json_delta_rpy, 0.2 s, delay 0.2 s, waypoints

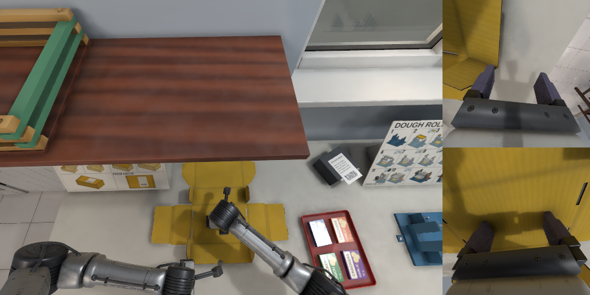R 324 -8 15, 0 0 -100, 4 -100 0, 93. L 149 108 58, -1 0 -100, -100 -4 1, 75. Base. Head 0 63. Camera 223 0 847, 45 0 -89, 0 -100 0

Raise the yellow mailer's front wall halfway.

{"right": {"position": {"x": -2.3, "y": 0.0, "z": -11.4}, "rotation": {"roll": 0.1, "pitch": -0.1, "yaw": 0.3}}, "left": {"position": {"x": 40.0, "y": 0.0, "z": 20.0}, "rotation": {"roll": 0.0, "pitch": -0.6, "yaw": 0.0}, "grip": 0.81}, "base": {"forward": 0.0, "left": 0.1, "turn_left": 0.0}, "head": {"pan": -0.5, "tilt": 0.0}}
